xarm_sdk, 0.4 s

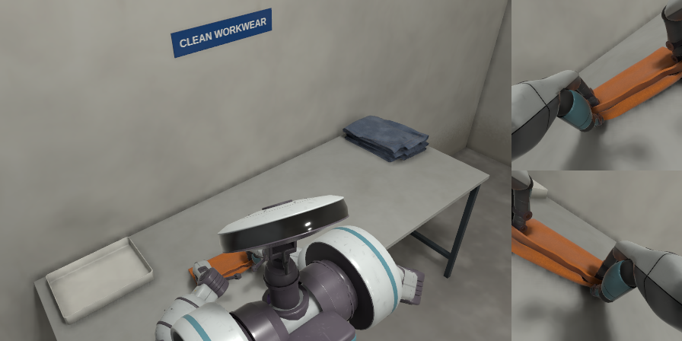R 614 -285 827, 24 -1 -97, 97 -9 24, 3, tips 21 44 153, 25 66 155, 6 68 155. L 635 -69 828, 24 -3 -97, -97 9 -25, 4, tips 22 -44 153, 29 -68 155, 5 -67 155. Base. Camera -426 368 2176, 68 -45 -58, -58 -81 -4
right.set_servo_cartesian([613.7, -285.5, 826.8, 166.1, -0.5, 84.7])
right.set_gripper_position(21)
right.move_thumb(20.8, 43.9, 153.3)
right.move_index(25.1, 66.0, 154.8)
right.move_middle(6.0, 68.4, 154.9)
left.set_servo_cartesian([635.4, -68.9, 827.6, -165.8, -0.6, -95.3])
left.set_gripper_position(27)
left.move_thumb(21.9, -43.7, 153.4)
left.move_index(29.5, -68.5, 155.1)
left.move_middle(5.2, -67.1, 155.2)
base.move(0.0, 0.0, 0.0)

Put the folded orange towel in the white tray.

right.set_servo_cartesian([619.6, -287.2, 845.9, 165.7, -0.4, 84.7])
right.set_gripper_position(0)
right.move_thumb(25.1, 74.0, 141.6)
right.move_index(29.1, 44.7, 145.5)
right.move_middle(6.6, 57.5, 149.7)
left.set_servo_cartesian([641.4, -68.0, 846.7, -166.0, -0.5, -95.2])
left.set_gripper_position(2)
left.move_thumb(24.8, -74.5, 140.8)
left.move_index(28.8, -47.7, 146.2)
left.move_middle(6.4, -55.9, 149.6)
base.move(-0.1, 0.0, 0.0)
